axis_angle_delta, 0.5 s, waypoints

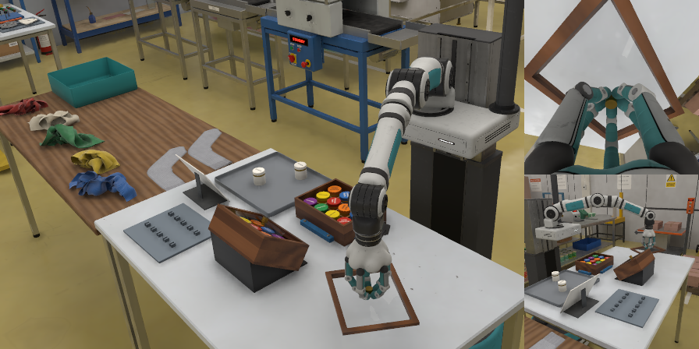R 733 303 93, 0 0 -100, 62 79 0, 13, tips 0 -15 146, 13 -4 146, 8 11 145, -8 12 145, -14 -4 146. Base. Camera 1601 1039 1044, -55 -69 -48, -74 66 -10

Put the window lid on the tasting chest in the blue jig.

position: -5.4 -6.6 3.7; rotation: 0.01 0.03 1.00 6.2; gripper: 0.0; thumb: 0.0 0.9 -0.5; index: -1.4 0.5 -0.9; middle: -0.9 -1.2 -0.9; ring: 0.9 -1.2 -0.8; little: 1.6 0.4 -1.0
base: 0.0 0.0 0.0
